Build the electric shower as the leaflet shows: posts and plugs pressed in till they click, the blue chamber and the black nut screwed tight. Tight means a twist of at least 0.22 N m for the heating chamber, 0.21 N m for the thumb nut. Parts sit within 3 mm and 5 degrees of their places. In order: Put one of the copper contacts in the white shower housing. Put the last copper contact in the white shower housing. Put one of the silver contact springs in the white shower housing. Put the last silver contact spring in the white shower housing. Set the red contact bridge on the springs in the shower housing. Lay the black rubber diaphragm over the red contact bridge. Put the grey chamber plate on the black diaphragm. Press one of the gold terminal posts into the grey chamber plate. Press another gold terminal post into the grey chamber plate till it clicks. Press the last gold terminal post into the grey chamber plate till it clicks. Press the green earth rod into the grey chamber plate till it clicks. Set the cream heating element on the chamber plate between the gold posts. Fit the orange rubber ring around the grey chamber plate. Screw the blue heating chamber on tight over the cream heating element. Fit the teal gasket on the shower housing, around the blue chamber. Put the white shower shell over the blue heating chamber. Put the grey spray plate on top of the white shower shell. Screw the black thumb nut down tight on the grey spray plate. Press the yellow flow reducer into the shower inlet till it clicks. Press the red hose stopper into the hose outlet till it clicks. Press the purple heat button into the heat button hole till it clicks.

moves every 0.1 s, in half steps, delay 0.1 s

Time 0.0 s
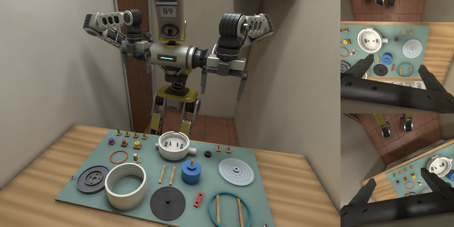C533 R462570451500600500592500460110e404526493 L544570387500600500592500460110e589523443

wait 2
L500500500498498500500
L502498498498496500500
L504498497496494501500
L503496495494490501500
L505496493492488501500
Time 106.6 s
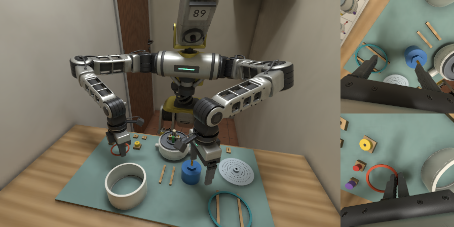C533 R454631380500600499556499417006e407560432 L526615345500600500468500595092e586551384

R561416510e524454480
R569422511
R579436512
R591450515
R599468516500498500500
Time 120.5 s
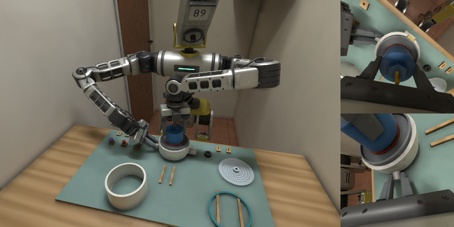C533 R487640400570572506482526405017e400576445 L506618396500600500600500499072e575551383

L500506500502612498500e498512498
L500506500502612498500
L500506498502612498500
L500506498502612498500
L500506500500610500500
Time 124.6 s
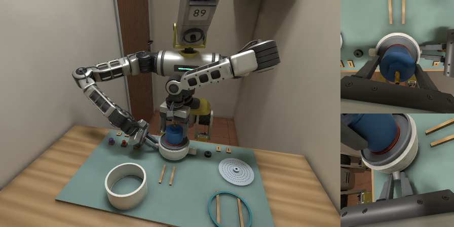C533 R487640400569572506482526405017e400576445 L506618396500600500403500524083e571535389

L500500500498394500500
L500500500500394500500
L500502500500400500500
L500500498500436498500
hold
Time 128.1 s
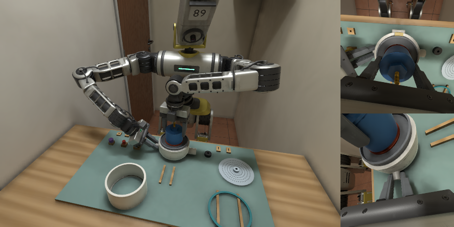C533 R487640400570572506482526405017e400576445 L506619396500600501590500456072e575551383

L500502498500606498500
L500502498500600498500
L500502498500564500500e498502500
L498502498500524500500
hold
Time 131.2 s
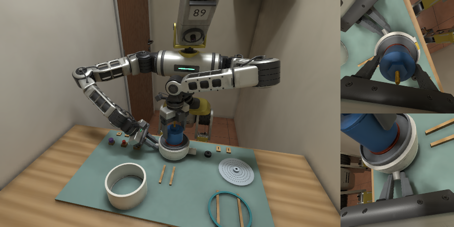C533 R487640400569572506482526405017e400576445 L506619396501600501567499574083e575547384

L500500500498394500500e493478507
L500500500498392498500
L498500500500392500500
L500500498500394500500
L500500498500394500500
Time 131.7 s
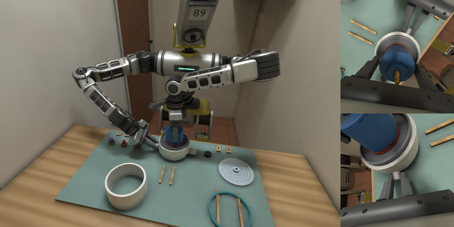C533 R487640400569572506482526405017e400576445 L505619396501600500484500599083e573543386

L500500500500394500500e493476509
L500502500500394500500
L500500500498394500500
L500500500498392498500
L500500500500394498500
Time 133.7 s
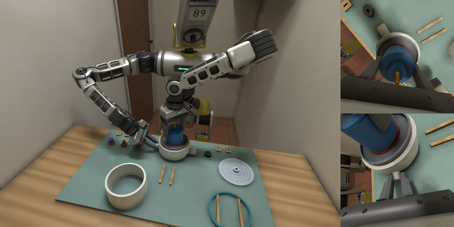C533 R487640400569572506482526405017e400576445 L506619396500600500413500451072e569531391

L500500500502606500500
L500500500502606500500
L500500500502606500500e507520491
L500502500500606500500
L500502500500606500500
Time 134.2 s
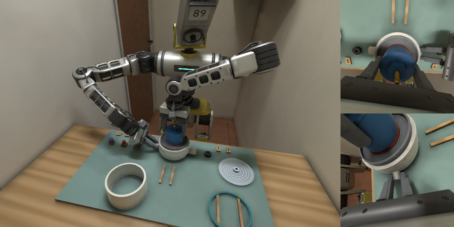C533 R487640400569572506482526405017e400576445 L506619396500600500410500545072e572538388

L500500500502608500500
L500500498502608500500
L500500498502606500500
L500502500502606500500e505516494
L500502500500606500500
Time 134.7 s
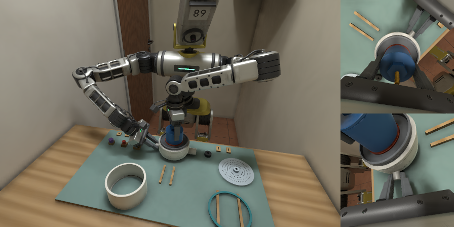C533 R487640400569572506482526405017e400576445 L506619396500600500497500600072e574545385

L500502500500606500500
L500500498502606498500
L500500498502608498500
L500502500502608500500e502512496
L500502500500606500500
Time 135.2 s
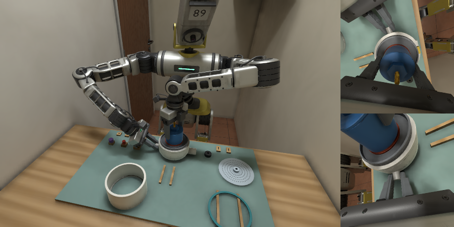C533 R487640400570572506482526405017e400576445 L505619396500600501575499566072e575548384

L500502500500606500500
L500502498502608498500
L500500498502608498500
L500502500500606500500
L500502500500606500500e498504500
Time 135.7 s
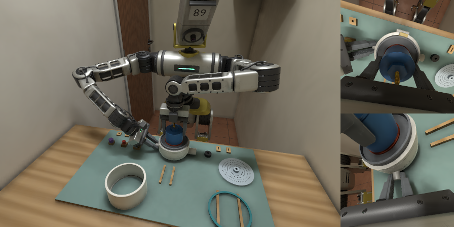C533 R487640400570572506482526405017e400576445 L506619396500600501593500464072e575553383

L500502500500606500500
L500500498500606498500
L500500498500608498500
L500500498500608500500
L500502500500584500500
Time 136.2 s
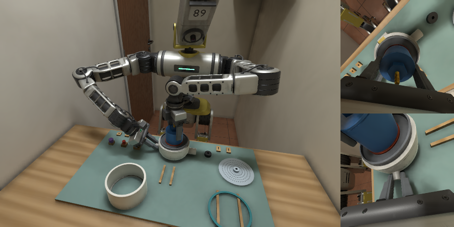C533 R487640400570572506482526405017e400576445 L506619396500600500522500402072e576555382

L500500500500542500500
hold
hold
L500500500500500498511
hold
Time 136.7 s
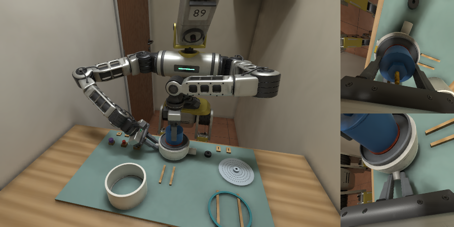C533 R487640400570572506482526405017e400576445 L506619396500600500494500400072e576556382

hold
hold
L498500500500492500500
L498500500500456500500
L500500500500416500500e500488502
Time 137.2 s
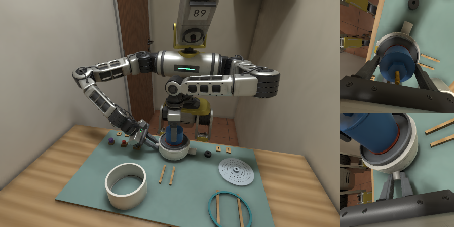C533 R487640400570572506482526405017e400576445 L505619396501600500500500400083e575556382

L500502500498398500500
L500502500498394500500
L500500500500394500500
L500500498500392500500
L500500498500392500500e498482504
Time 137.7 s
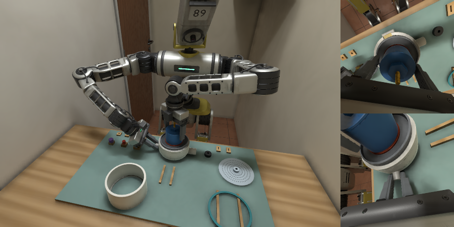C533 R487640400569572506482526405017e400576445 L506619396501600500580500441083e575553383

L500500500500394500500
L500500500500394500500
L500500500500394500500
L500500500500394500500
L500500500500394500500
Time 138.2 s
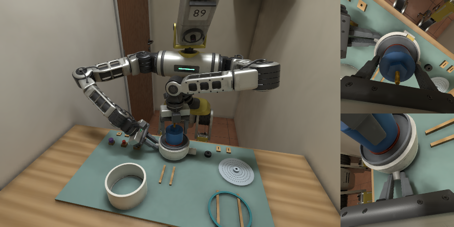C533 R487640400569572506482526405017e400576445 L506619396500600501597499525083e575550384

L500500500498392498500e498482504
L500500500498392498500
L500500500500394500500
L500500500500394500500e497480506
L500500500500394500500
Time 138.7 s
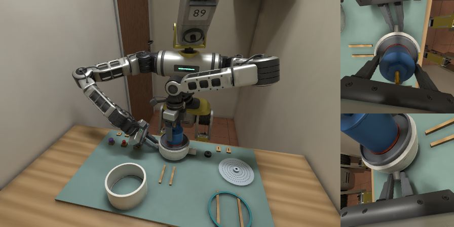C533 R487640400569572506482526405017e400576445 L506619396501600501533499594083e574546384

L498500498498394500500
L500502500500394500500
L500500500500392500500
L500500500498392500500e493476509
L500500500498394498500
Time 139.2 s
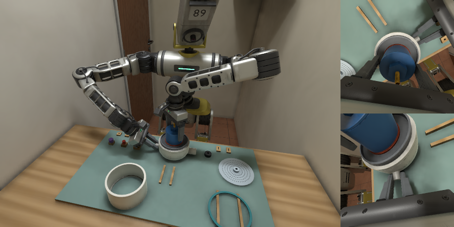C533 R487640400569572506482526405017e400576445 L506619396500600501440499580083e573542386

L500500500500394500500
L500500498500394500500
L500500500500394500500e489472513
L498500500500394500500
L500500500500392500500
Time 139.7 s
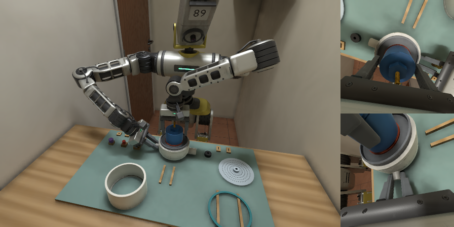C533 R487640400569572506482526405017e400576445 L506619396500600500400500495083e571535389

L500500498500400498500
L500500500500438498500
L500500500500476500500
hold
L500500498500500500460
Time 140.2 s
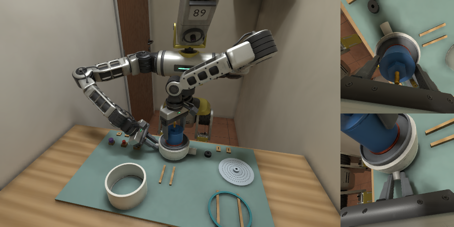C533 R487640400569572506482526405017e400576445 L506619396500600501426501433083e569530391

L500500500500502500460
L500500500500502500460
L500500500500500500490
L500500500500508500490
L500500500500544500490
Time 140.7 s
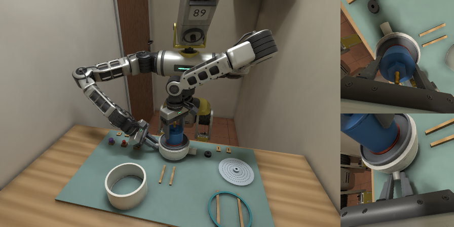C533 R487640400569572506482526405017e400576445 L506619396500600500425501433072e569530391

L500500500500586500500
L500500500500606500500
L500500500500608500500
L500500500502608500500
L500500498502610500500
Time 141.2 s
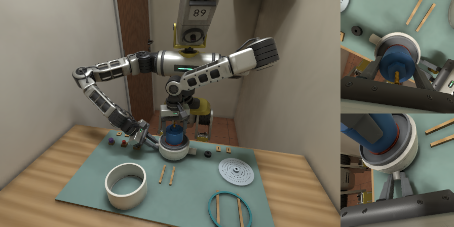C533 R487640400570572506482526405017e400576445 L506619396501600500400501509072e572537388

L500502500502610500500e507518493
L500502500502608500500
L500502500502608500500
L500502500502610500500
L500502500502610500500
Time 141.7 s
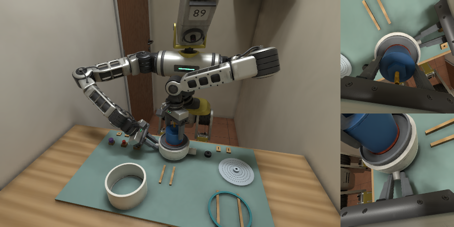C533 R487640400569572506482526405017e400576445 L505619396501600500445500584072e573541386

L500502498502610500500
L500502498502608500500e505516494
L500502498502608500500
L500502498502610500500
L500502498502610500500
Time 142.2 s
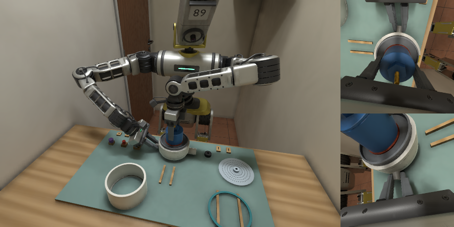C533 R487640400569572506482526405017e400576445 L505619396500600500541500591072e574547384

L500502498500610498500
L500502498500604498500
L500502498500586500500e498504500
L500502498500566500500
L500502498500556498500
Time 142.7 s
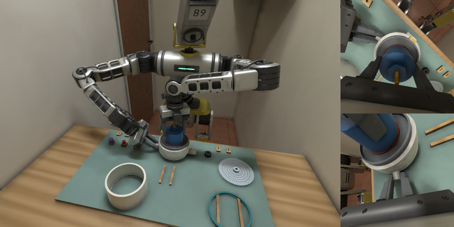C533 R487640400570572506482526405017e400576445 L505619396500600500598500520072e575551383

L500502498500552498500
L500502498500534498500
hold
hold
R500502500500498500500
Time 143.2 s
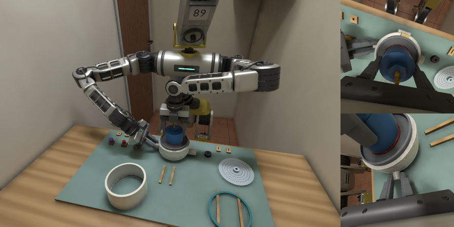C533 R487640400570572505481526405017e400576445 L505619396500600500599500486072e575552383

R500500500500500500519 L502500500500504498514
hold
hold
hold
R500496500 L500498500
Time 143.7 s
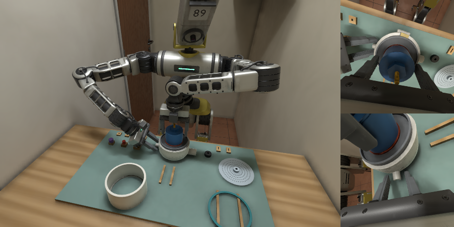C533 R487640400570572505481526405036e400576445 L506619396501600500599499485086e575552383

R500482500 L500484500
R500466500 L500468500
R498452496500502502500 L498456500500498500500
R493446487502504504500 L500448500502496500500
R480446464505510513500 L500434498504490502500
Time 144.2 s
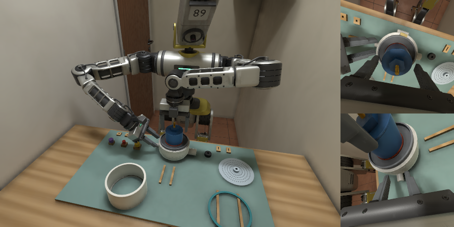C533 R487632400569572505480525405036e399574446 L506612396501600500599499486086e576549384

R468448440506516519500 L507428493506480505482
R459456424506520525500 L525446474510472505500
R454466417507522529500e522460458 L547472452512468505464
R452476413509524529500e527460454 L561492438514468505500
R453484411507524529496e535466447 L565500432511466507487
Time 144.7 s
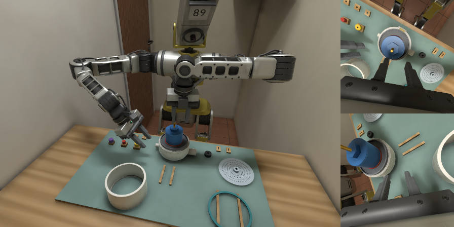C533 R477621382553585499459525412036e402565440 L512599389495600508600504508035e585544385

R451494411507524529500e539472448 L565500432511466507500
R449500408507524529492 L565500432512466505500
R447502408507524529500 L565502432512468505500e555512516
R447504410507524529500 L563506432512468505500
R449502410505524529500 L559512436512466505500
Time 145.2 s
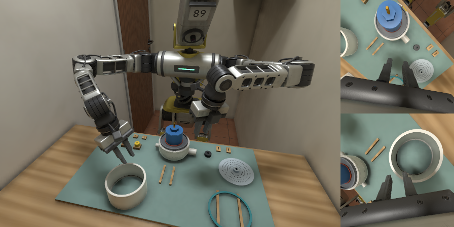C533 R463620358529596497436517425026e414558425 L530599371486598516592507538025e603550389

R449506410505524529500 L556524439512466505500
R452512421507522529500 L552536445512466505500
R462520436507520527500 L545548450511466507500
R476528461504516520500 L541560456511466507500
R488530483501512514500 L536570457512466505500
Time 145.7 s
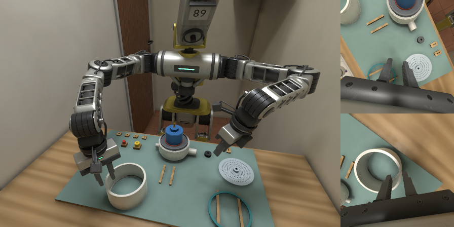C533 R452622338505600500419504441026e434559410 L543608356474594521575506566025e612557391

R494522495 L532578461512466505500
L532580463511468507500
L532578465509468507500e508532503
L529572467508470505500
L521554474506478503500
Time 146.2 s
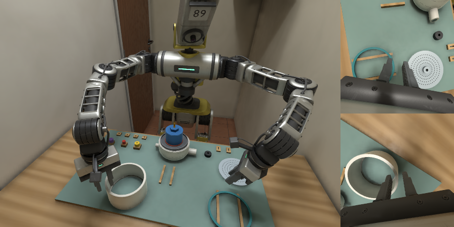C533 R451626337500600500417500444026e438561408 L553630345462590521550501587025e615568392

L514536483506486503500
L507516493502492502500
hold
L500500500
hold
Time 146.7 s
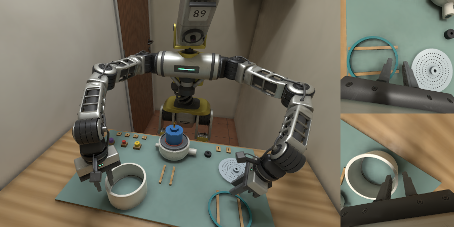C533 R451626337500600500417500444026e438561408 L555635343459589520543500590025e614571392

L500502500500500500495
L500514502
L500526502
L502532502
L502528502
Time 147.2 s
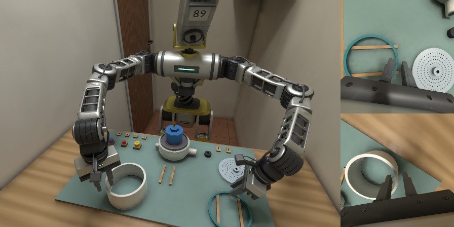C533 R451626337500600500417500444026e438561408 L555639343459589520543500590020e614572392

L500518500
hold
L500500500
L500498500500500498495
hold
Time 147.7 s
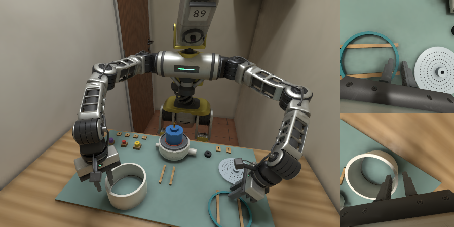C533 R451626337500600500417500444026e438561408 L555642343459589520543500590015e614574392

L500500500500500500495
hold
L500500500500500500497
hold
L500500500500500500497
